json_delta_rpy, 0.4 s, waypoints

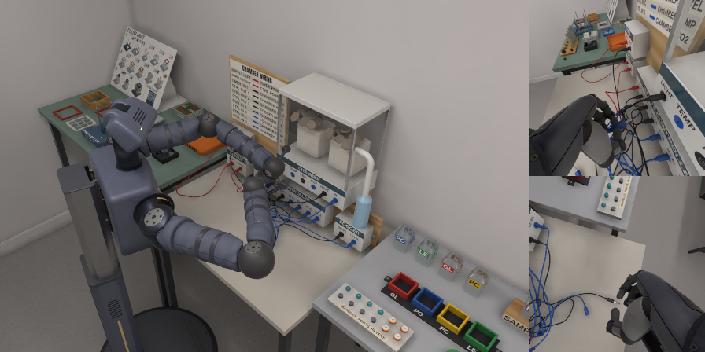R 414 -201 1030, 18 60 -78, 0 -79 -61, 9, tips 18 30 106, 18 64 108, 7 43 74, -10 40 66, -22 39 60. L 581 28 981, 43 4 -90, 41 -90 16, 0, tips 18 -36 105, 18 -58 107, 7 -45 63, -10 -44 55, -22 -42 51. Base. Camera -142 -1209 2133, 39 69 -61, 88 -48 1

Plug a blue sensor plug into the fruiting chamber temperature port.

{"right": {"position": {"x": 0.0, "y": -0.1, "z": 0.3}, "grip": 0.10, "thumb": {"thumb_x": -0.1, "thumb_y": 0.5, "thumb_z": 0.1}, "index": {"index_x": -0.3, "index_y": -0.1, "index_z": -0.1}, "middle": {"middle_x": 0.0, "middle_y": 0.0, "middle_z": 0.1}, "ring": {"ring_x": -0.1, "ring_y": -0.1, "ring_z": 0.0}, "little": {"little_x": 0.5, "little_y": 0.5, "little_z": -0.4}}, "left": {"position": {"x": 56.1, "y": 1.6, "z": -1.1}, "rotation": {"roll": -1.0, "pitch": 0.1, "yaw": -8.8}, "thumb": {"thumb_x": 3.9, "thumb_y": -24.7, "thumb_z": -17.1}, "index": {"index_x": 6.1, "index_y": 23.0, "index_z": -18.0}, "middle": {"middle_x": 0.0, "middle_y": 0.0, "middle_z": 0.1}, "ring": {"ring_x": -0.1, "ring_y": -0.2, "ring_z": -0.3}, "little": {"little_x": 0.4, "little_y": 0.1, "little_z": 0.2}}}
